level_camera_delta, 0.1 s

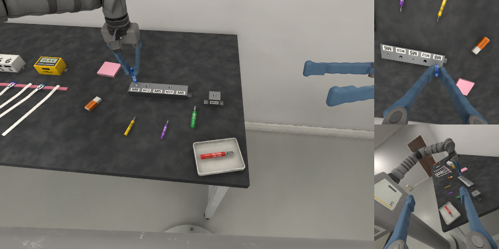R 260 270 288, -97 19 12, 18 35 92, 124. L -193 468 549, 0 100 0, -100 0 7, 9. Camera 565, 0 83 56, 100 0 0

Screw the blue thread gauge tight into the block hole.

L500500500500500500514
